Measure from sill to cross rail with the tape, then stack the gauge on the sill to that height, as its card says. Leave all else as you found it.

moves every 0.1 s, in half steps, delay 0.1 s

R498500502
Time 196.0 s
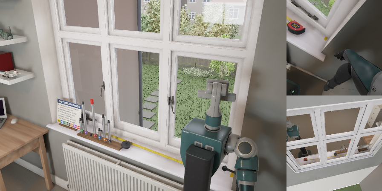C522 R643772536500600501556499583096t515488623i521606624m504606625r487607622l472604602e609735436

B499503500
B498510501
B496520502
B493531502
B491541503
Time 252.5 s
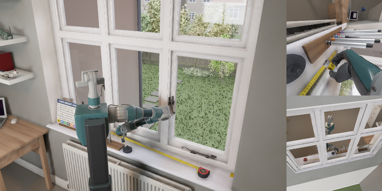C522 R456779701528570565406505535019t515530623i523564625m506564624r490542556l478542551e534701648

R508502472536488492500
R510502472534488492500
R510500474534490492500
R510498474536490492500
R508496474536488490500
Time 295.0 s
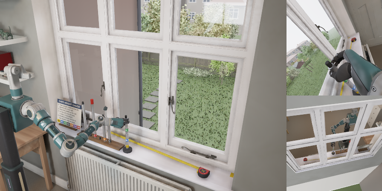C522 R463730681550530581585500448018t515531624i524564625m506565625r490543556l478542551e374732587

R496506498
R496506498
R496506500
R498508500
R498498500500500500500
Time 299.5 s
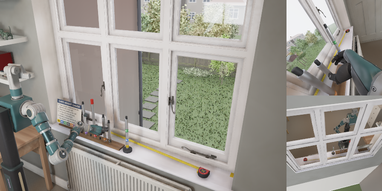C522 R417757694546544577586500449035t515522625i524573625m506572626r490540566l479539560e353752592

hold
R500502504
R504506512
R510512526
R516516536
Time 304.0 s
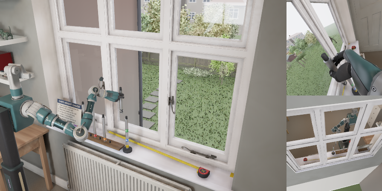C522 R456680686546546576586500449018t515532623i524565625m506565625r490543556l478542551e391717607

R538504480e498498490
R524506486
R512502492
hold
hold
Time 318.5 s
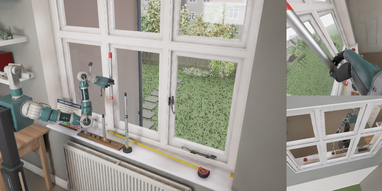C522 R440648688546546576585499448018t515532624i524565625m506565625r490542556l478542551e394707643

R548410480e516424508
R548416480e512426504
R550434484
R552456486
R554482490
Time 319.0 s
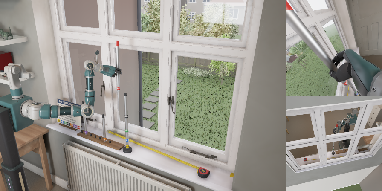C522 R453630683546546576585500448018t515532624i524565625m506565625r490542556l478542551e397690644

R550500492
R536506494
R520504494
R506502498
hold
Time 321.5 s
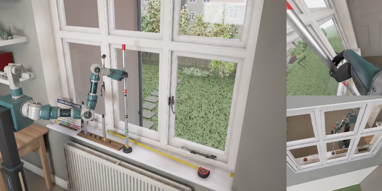C522 R464637681547544576585499448018t515532623i524565625m506565625r490543556l478542551e397695640

R496506498
R496506500
R494506500
R494506500
R496504498
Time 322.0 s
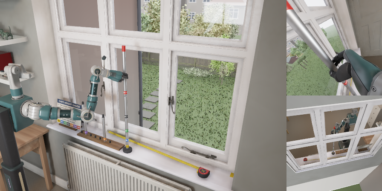C522 R464640681547544576585499448018t515532623i524565625m506565625r490543556l478542551e397698640

R496502498e500508490
R496502498e502502490
R496502498
R496502498
R496502500
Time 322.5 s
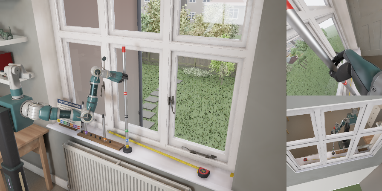C522 R464641680547544576585499448018t515532623i524565625m506565625r490543556l478542551e397698638

R496504500
R496506500
R498498500
hold
hold
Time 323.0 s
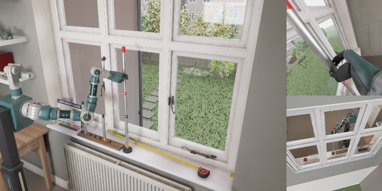C522 R464641680547544576585499448018t515532623i524565625m506565625r490543556l478542551e397699638

hold
hold
hold
Rt501520493i498489496m500490496
Rt500506498i500497499m500497499
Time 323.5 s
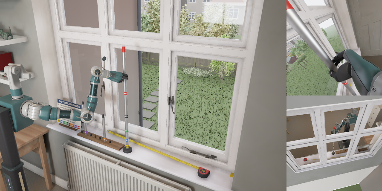C522 R464641680547544576585499448018t515531624i523565625m506565625r490543556l478542551e397698638

Rt500499500i500501500m500501500
Rt500499500i500501500m500501500
Rt500499500i500502500m500502500
Rt500498500i500502500m500502500
Rt500493500i500507500m500507500r500499502l500499501
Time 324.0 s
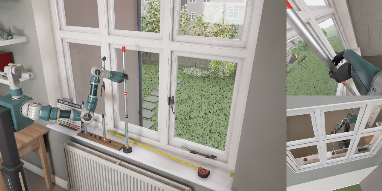C522 R464641680547545576585499448023t515529624i524567625m506567625r490543556l478542551e397698638

Rt500488500i500510500m500511500l500499504
Ri500508500m500508500r500498506l500499503
Rr500499504l501499505
Rl500500503
Rr500500502l500500503
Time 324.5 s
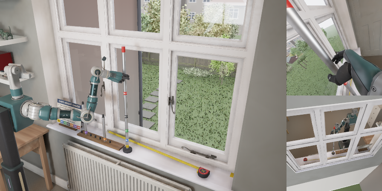C522 R464641680547544576585499448045t515517624i524577625m506577625r490541561l478540556e397698638

R494498498r500500502l500500502
R492496494
R488490488r500500502
R480480470r500500502l501500501
R470472454t500497500i500503500m500503500
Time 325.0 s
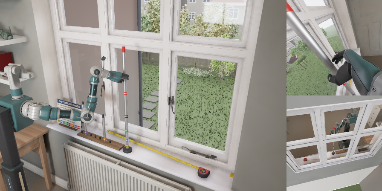C522 R462640679547545576585499448046t515517624i524577625m506577625r490541564l478540558e397698638

R462470442r500499501l500499501
R458474438t500496500i500503500m500503500r500499501l500499501
R456484432t500492500i500507500m500507500
R456492430t500497500i500503500m500503500
R464496444t500493500i500507500m500507500e502504466
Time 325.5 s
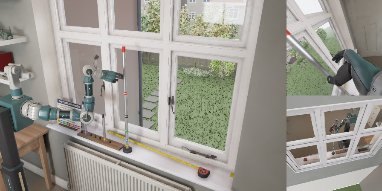C522 R452634662548544576585499447058t515510624i524583625m506583625r490540566l479539560e399696632

R474498464t500490500i500510500m500510500
R486498484
hold
hold
hold
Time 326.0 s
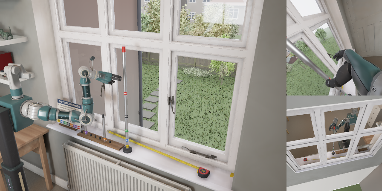C522 R448634656547544576585499448079t515500624i524594625m506594625r490540566l479539560e399696627

hold
hold
hold
hold
hold
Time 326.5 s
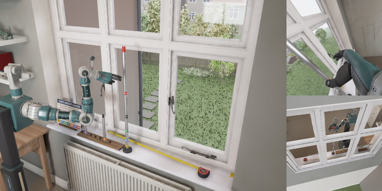C522 R448634656547544576585499448079t515500624i524594625m506594625r490540566l479539560e399696627

hold
hold
hold
hold
hold
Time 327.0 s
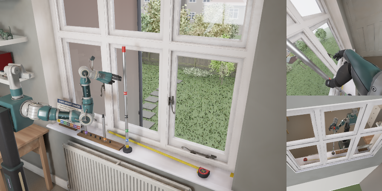C522 R448634656547544576585499448079t515500624i524594625m506594625r490540566l479539560e399696627

hold
hold
hold
hold
hold
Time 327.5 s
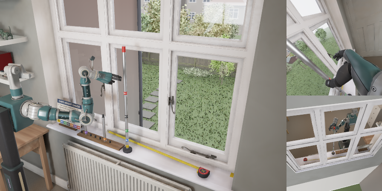C522 R448634656547544576585499448079t515500624i524594625m506594625r490540566l479539560e399696627

done
